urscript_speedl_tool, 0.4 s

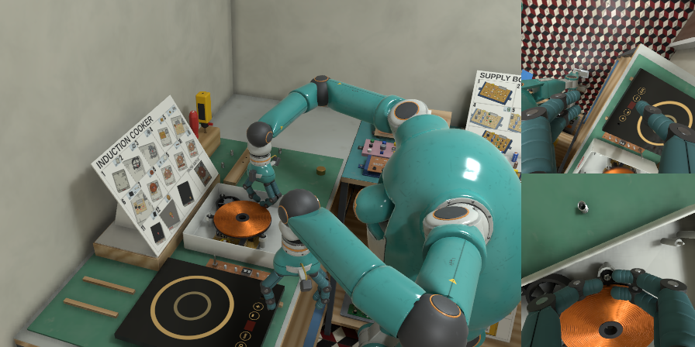R 8 921 1225, 3 100 -4, 79 -5 -61, 10, tips 0 -15 130, 12 13 131, -12 11 129. L 74 778 708, 1 100 0, -99 1 -12, 78, tips 0 48 146, 12 -47 147, -12 -47 147. Base. Camera 976, 0 55 83, 100 -1 0

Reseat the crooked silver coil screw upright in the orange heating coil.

speedl(in_tool([0.000, 0.000, -0.006, 0.00, 0.00, 0.00]), a=5) # right
rq_move(223) # right
set_thumb([0.000, 0.000, 0.000]) # right
set_index([0.000, 0.000, 0.000]) # right
set_middle([0.000, 0.008, 0.004]) # right
speedl(in_tool([0.000, 0.000, 0.000, 0.00, 0.00, 0.00]), a=5) # left
rq_move(97) # left
set_thumb([0.000, 0.000, 0.000]) # left
set_index([0.000, 0.000, 0.000]) # left
set_middle([0.000, 0.000, 0.000]) # left
set_base([0.000, 0.000, 0.000])
